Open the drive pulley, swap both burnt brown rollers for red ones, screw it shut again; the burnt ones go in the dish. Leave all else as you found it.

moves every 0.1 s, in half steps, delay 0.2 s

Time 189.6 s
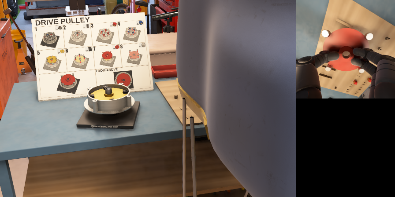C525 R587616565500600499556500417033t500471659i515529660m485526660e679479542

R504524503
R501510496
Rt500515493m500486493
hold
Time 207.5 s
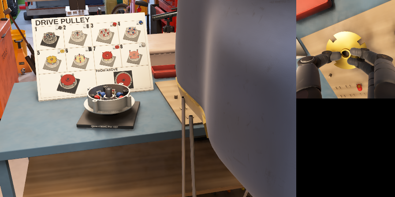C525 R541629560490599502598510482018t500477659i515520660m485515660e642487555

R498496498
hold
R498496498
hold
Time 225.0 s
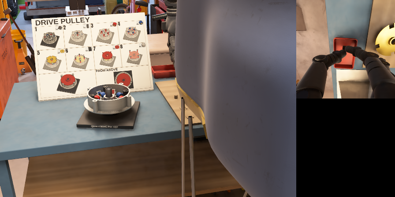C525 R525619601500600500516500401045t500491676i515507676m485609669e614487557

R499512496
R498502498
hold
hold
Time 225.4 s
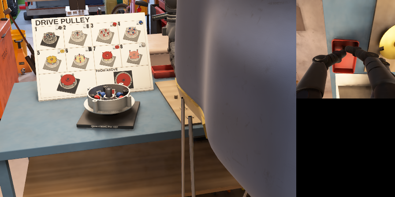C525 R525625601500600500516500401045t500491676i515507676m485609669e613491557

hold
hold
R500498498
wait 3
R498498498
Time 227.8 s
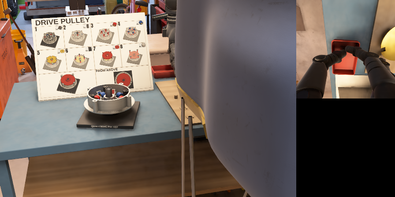C525 R525626601500600500516500401045t500491676i515508676m485609669e613492557

Rt500495502
Rt500499501
Rt500501500
hold
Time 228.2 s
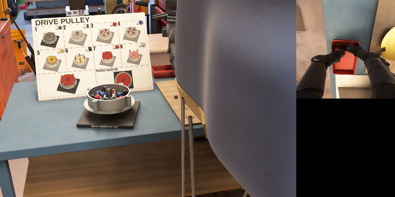C525 R525626601500600500516500401052t500487677i515512678m485609669e613492557

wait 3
R499484496
R499470496
R500456498
R499452494
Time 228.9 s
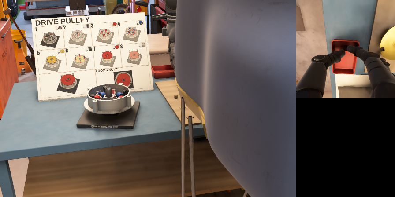C525 R525624601500600500516500401051t500488677i515513678m485609669e613492557

R502460480
R508474459500498498500
R516482430
R522484402498498500500e541490498
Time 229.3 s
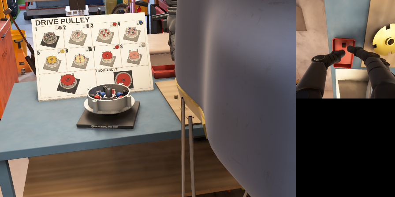C525 R526616598500600501517501401051t500488677i515513678m485609669e616487557

R526486383498498500500e547492497
R528488373e544496497
R528492369498498500500e542500496
R529494369498496500500e538502495
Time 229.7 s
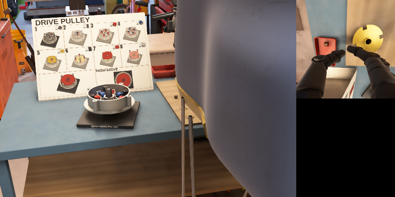C525 R530614581500600501518501402051t500488677i515513678m485609669e626483556

R529496369e531506496
R529500369496498497500e523510498
R526500371496498499500e515510499
R526504373e508512500
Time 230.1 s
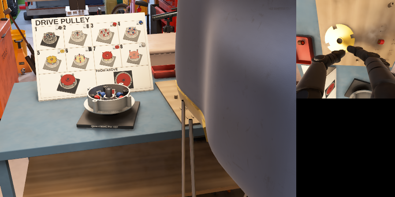C525 R536613553500600502520502402051t500488677i515513678m485609669e634483556

R523504384498498500500
R519508404498496498500
R513512435
R508512463
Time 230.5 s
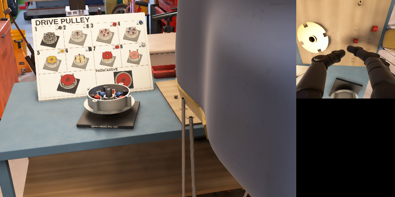C525 R543614525500600501521501402051t500488677i515513678m485609669e636485556

R504506482
hold
hold
R498498498
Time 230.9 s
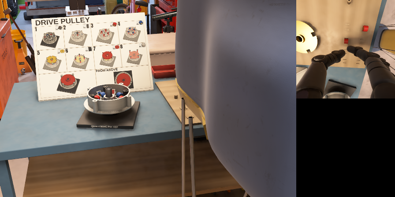C525 R544616518500600500522500402051t500488677i515513678m485609669e634488556

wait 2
R504504499
R510512500
R518524500
R522532500
R516530499e520522500
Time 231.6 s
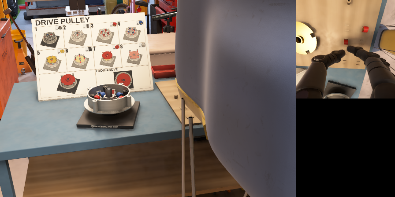C525 R546617519501600500522500402051t500488677i515513678m485609669e635489556

R504520499e512514500
R498508498e504506501
hold
hold
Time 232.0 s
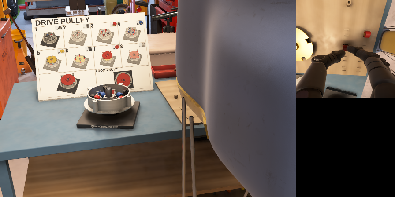C525 R549624519500600500522500402051t500488677i515513678m485609669e638493556

hold
hold
R498502498
R498504498
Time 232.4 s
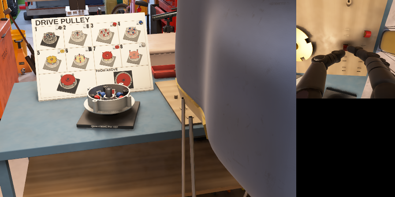C525 R549624519501600500522500402051t500488677i515513678m485609669e638493556

R498504498
R498504498
R498504498
R498504498
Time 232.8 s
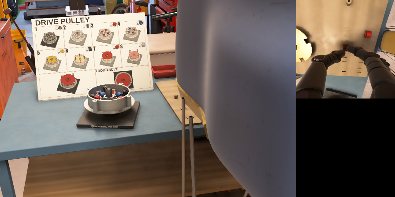C525 R549625519501600500522500402051t500488677i515513678m485609669e637493556

R498498498
hold
hold
Ri500499500
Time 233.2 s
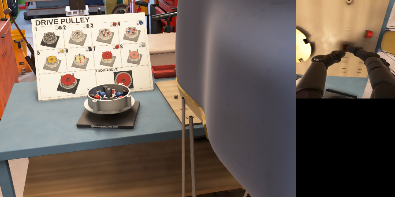C525 R549626519501600500522500402050t500488677i515513678m485609669e637494556

hold
Rt500499500
hold
Ri500499499
R499496496
hold
Rt500501500i500501500
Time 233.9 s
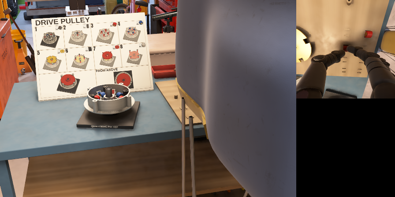C525 R549626519501600500522500402051t500487677i515512678m485609669e637494556

Ri500501501
hold
hold
hold
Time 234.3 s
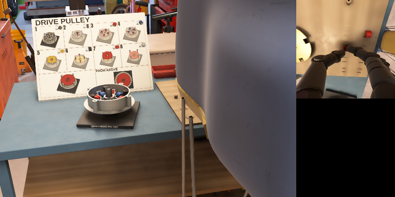C525 R549625519501600500522500402050t500488677i515513678m485609669e637494556

Rt500504498i500495498
hold
Ri500495498
Ri500495498
Ri500495498
Rt500501500
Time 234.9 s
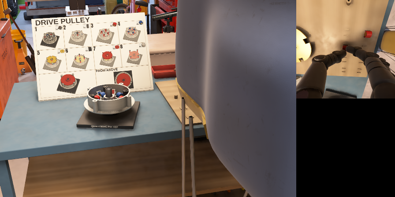C525 R549625519501600500522500402045t500491675i515509677m485609669e637494556

Rt500502500i500495498
hold
Rt500504499i500495498
Rt500505498
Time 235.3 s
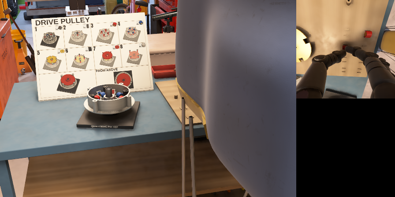C525 R549625519501600500522500402045t500491676i515507676m485609669e637494556

Rt500505497
hold
hold
hold
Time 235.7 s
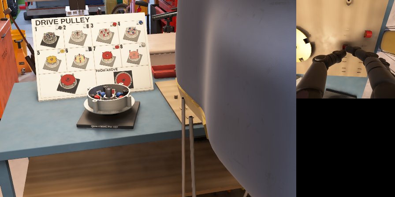C525 R549625519501600500522500402045t500491676i515507676m485609669e637494556

R498496498
hold
R498496498
R498494498
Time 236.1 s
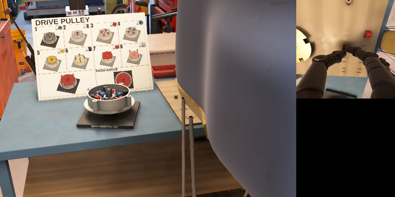C525 R549625519501600500522500402045t500491675i515508677m485609669e637494556

R498492498
R498492498
R499492496
R499492496
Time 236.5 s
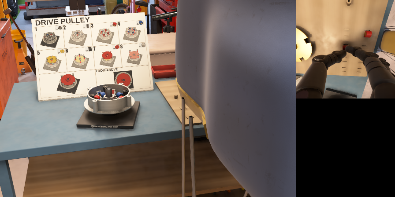C525 R549625519500600500522500402045t500491675i515508677m485609669e637493556

hold
hold
hold
R498486498
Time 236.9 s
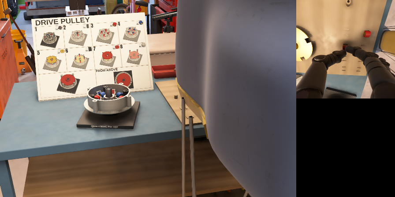C525 R549624519500600500522500402045t500491675i515508677m485609669e638493556

R492472498500498500500
R474454497500490498500
R450442496501480496500
R418438494501466494500e407450506
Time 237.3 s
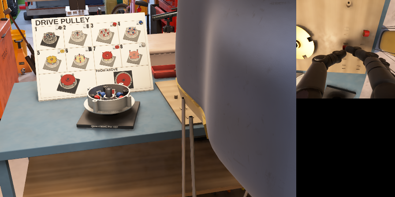C525 R548620519500600500523500403045t500491675i515508677m485609669e638491556

R395442493501456494500e383446503
R382446490502452492500
R380450490502450492500
R378462488504448493500
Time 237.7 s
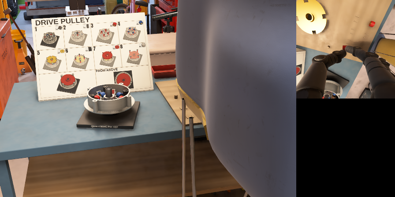C525 R530608518504600502548500412045t500491675i515508677m485609669e619481557

R375468491505448495500e368466475
R374478489505448495500e364472466
R374486489505446495500e369478461
R374494489507446497500
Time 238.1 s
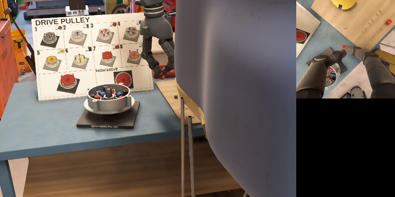C525 R504601517508599506577498437045t500491675i515508677m485609669e589473553

R378500490507448497500e385490454
R396506491507456497500e396468448
R416510493506464499500e412464450
R446512495506476501500e447484469
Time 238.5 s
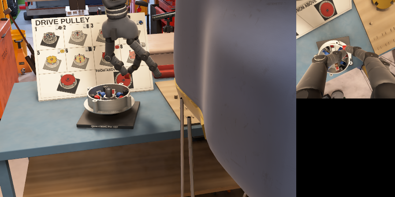C525 R478600515508599513596496471045t500491675i515508677m485609669e562468544

R472512496504488503500e476504487
R492508500502496502500
hold
R500498498500500502500
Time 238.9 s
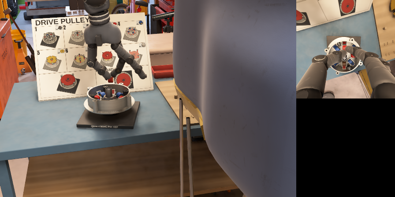C525 R467603514507598517599496485045t500491675i515508677m485609669e548464536

hold
hold
hold
R498506498500500498500
R499516496
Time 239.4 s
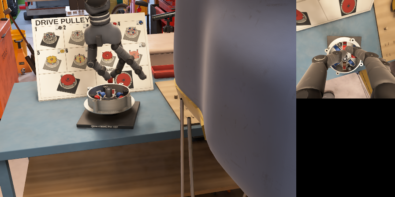C525 R467603515506598517599497486045t500491675i515508677m485609669e548464536

R497528495499502496500
R497534495499504496500
R499532496501502496500
R500522498
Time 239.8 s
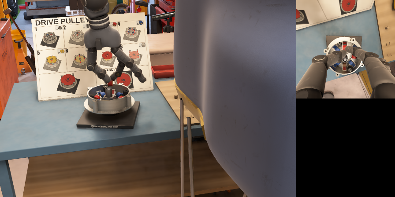C525 R467607514508598516599495485045t500491675i515508677m485609669e546467535

R500508498
hold
R501498496
hold
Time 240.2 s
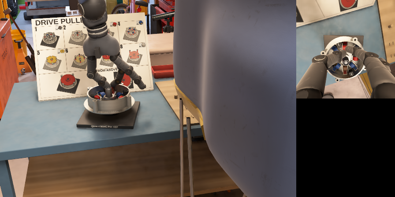C525 R467612514510598516598493484045t500491675i515508677m485609669e543471535

hold
hold
R500500498
R500502500
R500502500
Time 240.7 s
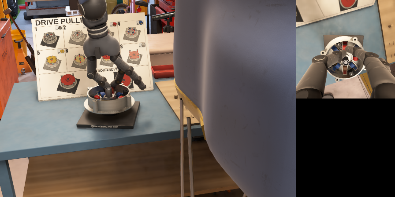C525 R467612514509598516599493484045t500491675i515508677m485609669e543471535

R500502498
R498502498500500502500
hold
R500500498501500504500
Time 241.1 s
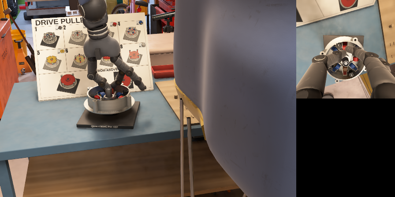C525 R467613514509598516599493484045t500491675i515508677m485609669e543472535

R501502496501500506500t500501500i500495498
R500498498500500500500
R498498500500500500500
hold
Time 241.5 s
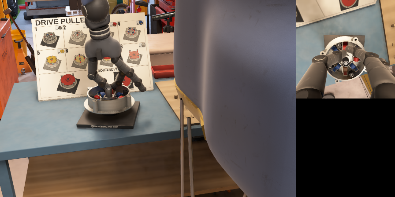C525 R467613514507598516599496484045t500491675i515508677m485609669e545472536

Rt500502499
Rt500503498
hold
hold
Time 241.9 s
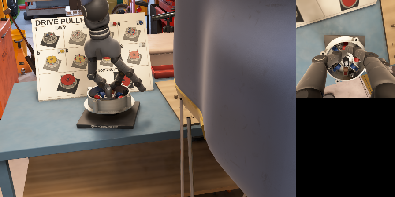C525 R467613515507598516599496484045t500490676i515507676m485609669e545472536

R500496498501500504500
hold
R500496498
hold
